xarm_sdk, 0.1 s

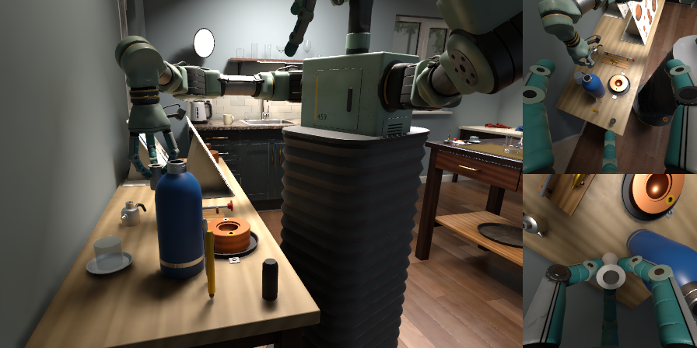R 580 -111 209, -7 -2 -100, 24 97 -4, 22, tips 0 -18 146, 17 10 146, -17 10 146. L 445 144 514, 5 -74 -67, -91 -31 28, 142, tips 0 82 147, 71 -41 147, -71 -41 147. Base. Camera 811 599 391, -58 -77 -26, -80 60 1
right.set_servo_cartesian([579.7, -111.0, 209.0, -178.0, -3.8, 166.0])
right.set_gripper_position(130)
right.move_thumb(0.0, -17.6, 146.2)
right.move_index(16.8, 9.9, 146.2)
right.move_middle(-17.0, 9.8, 146.5)
left.set_servo_cartesian([445.4, 144.3, 513.7, 157.4, -43.2, -55.1])
left.set_gripper_position(850)
left.move_thumb(0.0, 82.0, 146.6)
left.move_index(71.1, -41.0, 146.5)
left.move_middle(-71.1, -41.0, 146.5)
base.move(0.0, 0.0, 0.0)

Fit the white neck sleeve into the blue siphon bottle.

right.set_servo_cartesian([577.7, -94.1, 273.7, -180.2, -0.2, 166.0])
right.set_gripper_position(42)
right.move_thumb(0.0, -5.5, 140.9)
right.move_index(1.0, 0.6, 138.0)
right.move_middle(-0.6, -0.7, 137.4)
left.set_servo_cartesian([445.7, 144.2, 513.6, 157.4, -43.0, -55.1])
base.move(-0.1, 0.0, 0.0)
